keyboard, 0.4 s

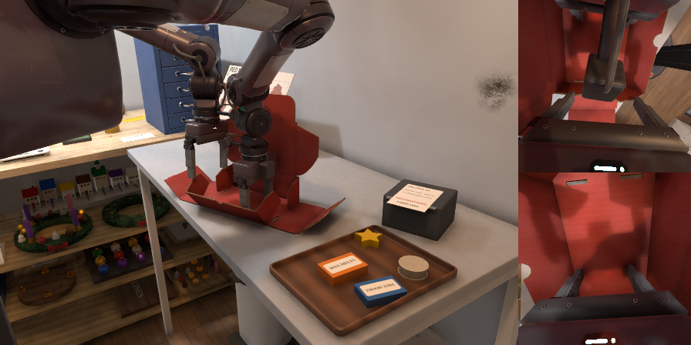R -25 426 885, 0 100 0, 58 0 81, 80. L -148 356 964, -6 99 -9, -58 -11 -81, 110. Base. Camera 441, -2 36 93, 100 5 0

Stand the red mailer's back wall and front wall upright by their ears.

L> d9 f2 w12 i5 l4 x40
